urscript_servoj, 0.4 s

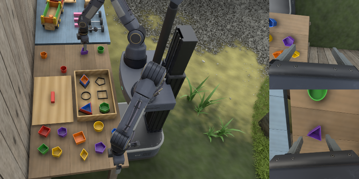R joints 22 34 -11 109 -24 29 -21, 387 -388 71, 0 0 -100, -19 98 0, 68. L joints 33 17 -23 95 -6 53 -52, 300 560 203, 0 0 -100, 0 100 0, 110. Torso joints 519. Base. Camera 482 1043 1439, -23 -58 -79, -97 19 14
servoj([0.3810, 0.6005, -0.1834, 1.9031, -0.4103, 0.5047, -0.3725]) # right
rq_move(97) # right
servoj([0.5813, 0.3024, -0.4048, 1.6523, -0.1033, 0.9258, -0.9022]) # left
rq_move(0) # left
set_torso([0.519])
set_base([0.000, 0.000, 0.0000])

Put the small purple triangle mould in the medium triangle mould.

servoj([0.3916, 0.6585, -0.1913, 1.8935, -0.4200, 0.4544, -0.3715]) # right
